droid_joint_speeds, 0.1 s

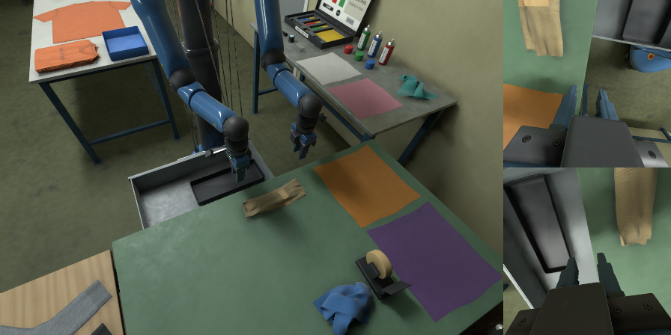R joints -13 25 74 0 -99 -77, 571 -101 254, 0 0 -100, 100 1 0, 32. L joints -7 23 77 0 -100 -83, 570 159 255, 0 1 -100, -100 0 0, 33. Torso joints 800. Base. Camera 1104 -309 1007, -56 28 -78, 42 91 2

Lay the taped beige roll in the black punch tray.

[0.00, -0.01, 0.02, 0.00, -0.01, 0.00, 0.66, 0.00, -0.01, 0.02, 0.00, -0.01, 0.00, 0.65, 0.000, 0.132, -0.045, 0.01]
